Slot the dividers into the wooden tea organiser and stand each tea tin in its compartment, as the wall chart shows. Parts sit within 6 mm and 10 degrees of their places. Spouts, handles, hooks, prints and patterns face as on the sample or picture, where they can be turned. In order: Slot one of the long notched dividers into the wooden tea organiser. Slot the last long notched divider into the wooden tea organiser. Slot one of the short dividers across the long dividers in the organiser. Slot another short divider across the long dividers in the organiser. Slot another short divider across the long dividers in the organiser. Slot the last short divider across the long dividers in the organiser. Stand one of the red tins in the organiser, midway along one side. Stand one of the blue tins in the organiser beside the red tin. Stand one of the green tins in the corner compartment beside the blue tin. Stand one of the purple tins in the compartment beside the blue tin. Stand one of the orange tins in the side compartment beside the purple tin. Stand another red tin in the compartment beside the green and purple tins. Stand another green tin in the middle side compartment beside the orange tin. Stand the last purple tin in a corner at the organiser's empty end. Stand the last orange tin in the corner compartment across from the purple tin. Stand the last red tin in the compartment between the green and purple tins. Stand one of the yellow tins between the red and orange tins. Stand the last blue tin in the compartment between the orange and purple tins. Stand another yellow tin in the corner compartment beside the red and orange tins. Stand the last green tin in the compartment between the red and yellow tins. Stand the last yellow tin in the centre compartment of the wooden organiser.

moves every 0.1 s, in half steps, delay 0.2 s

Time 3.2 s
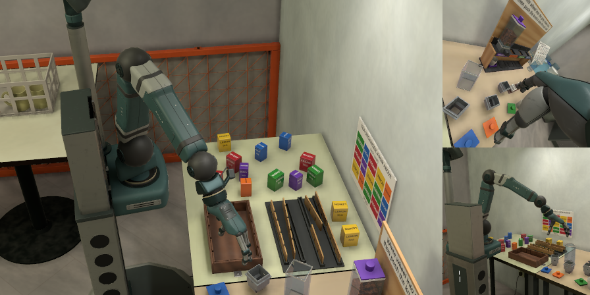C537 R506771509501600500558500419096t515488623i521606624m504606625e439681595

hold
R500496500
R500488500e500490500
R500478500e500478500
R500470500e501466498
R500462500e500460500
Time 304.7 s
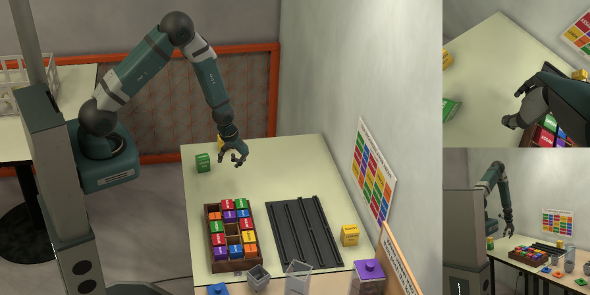C537 R504804643462593504592537516032t515514625i515579625m506544574e467664618

R486498585497434469500
R485500587495434468500
R485500587496434466500
R483500586497436464500
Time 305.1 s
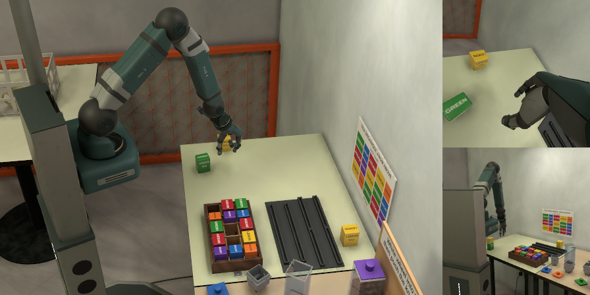C537 R503804661486598488578518560032t515514625i515579625m506544574e462666628

R483502586497438460500
R483502586497438458500
R483502586495440457500
R484504584494442455500
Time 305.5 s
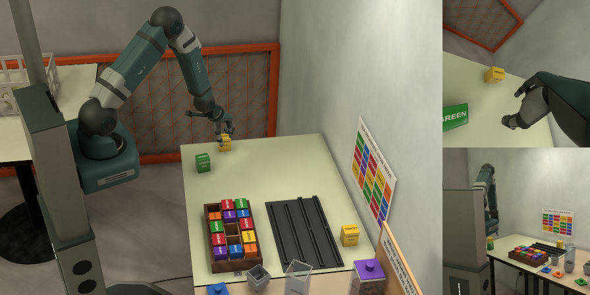C537 R502804679521597486544503590032t515514625i515579625m506544574e458670637

R486514578496448455500
R486532568497458460500
R490544548498470471500
R493544523499486487500
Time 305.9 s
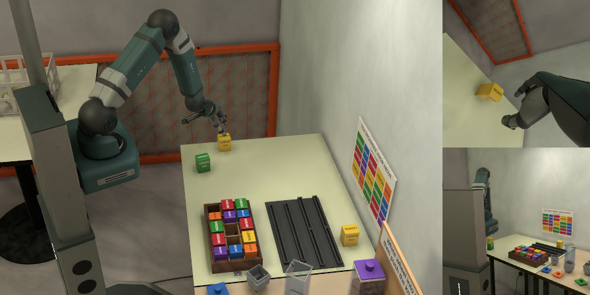C537 R500806697555583498504499600032t515514625i515579625m506544574e455678647

R497534507
R497520501
R498510499
hold
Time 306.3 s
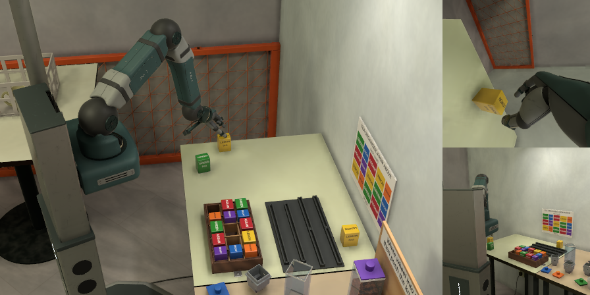C537 R500814702563578503494500600032t515514625i515579625m506544574e456686650

hold
hold
R498512499
R499524497
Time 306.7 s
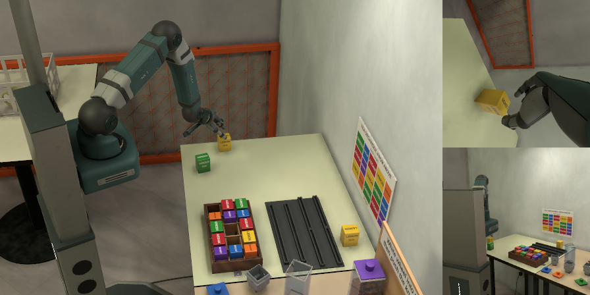C537 R500814701562578503494500600032t515514625i515579625m506544574e457686651

R499528497
R498524499
R498514499
hold
